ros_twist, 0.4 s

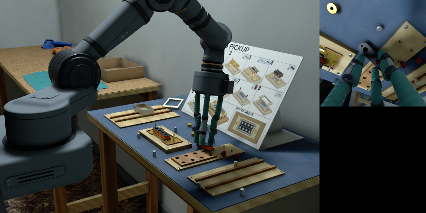R 535 65 35, -21 -14 -97, 96 -21 -18, 33. Base. Camera -104 -839 493, 46 83 -31, 88 -48 -1

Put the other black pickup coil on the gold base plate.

twist: {linear: {x: -0.017, y: 0.036, z: 0.118}, angular: {x: 0.05, y: -0.05, z: 0.06}}
gripper: {position: 0.029}
cmd_vel: {linear: {x: 0.000, y: 0.000}, angular: {z: 0.000}}
